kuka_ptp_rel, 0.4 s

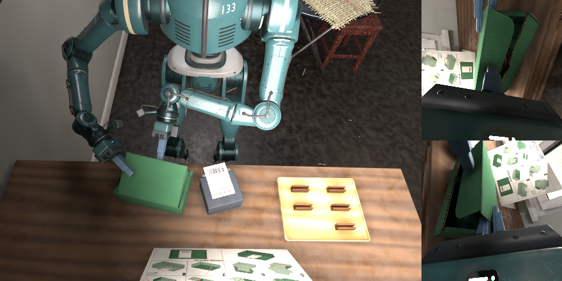R joints -5 48 -13 107 99 -36 -124, 455 -211 106, 58 73 -38, 56 -2 83, 7. L joints 54 -1 -93 102 5 -95 -2, 402 -122 118, 74 -13 -66, -65 12 -75, 0. Torso joints 428. Base. Camera 814 25 939, -51 2 -86, -5 100 5

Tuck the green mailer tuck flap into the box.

R: PTP_REL {A1 -5.48, A2 -6.05, A3 4.23, A4 -0.81, A5 3.30, A6 1.95, A7 -17.66}
R: GRIP(0.0)
L: PTP_REL {A1 -0.95, A2 0.16, A3 -0.89, A4 -1.86, A5 -1.10, A6 2.02, A7 0.52}
